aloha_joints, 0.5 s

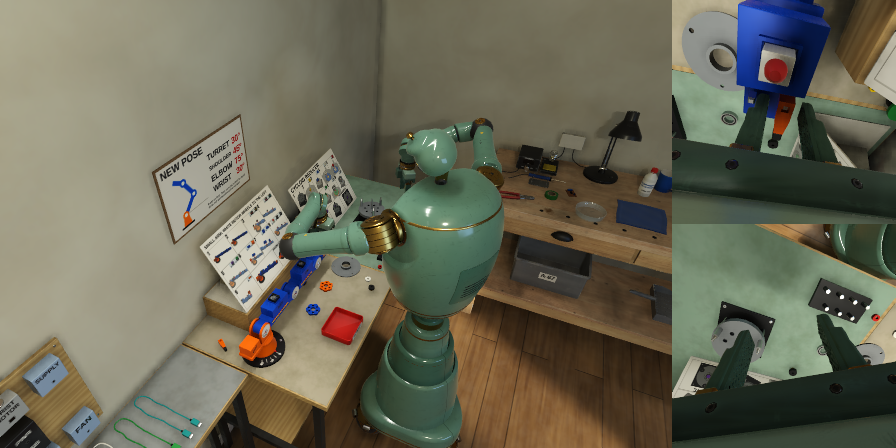R joints 112 49 -119 111 -108 84 -29, 436 -240 248, 1 1 -100, -89 45 0, 65. L joints 65 39 -75 97 -140 95 144, 479 170 142, 8 -14 -99, 88 47 0, 31. Torso joints 408. Base. Camera -744 947 1354, 65 -45 -62, -57 -82 -1
[1.132, 0.689, -1.312, 1.690, -2.446, 1.652, 2.516, 0.28, 1.961, 0.847, -2.085, 1.930, -1.884, 1.463, -0.514, 0.59, 0.408, 0.000, 0.000, 0.000]

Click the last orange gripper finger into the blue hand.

[1.229, 0.713, -1.306, 1.751, -2.408, 1.752, 2.465, 0.28, 1.961, 0.848, -2.085, 1.929, -1.884, 1.462, -0.514, 0.59, 0.408, 0.000, 0.000, 0.000]
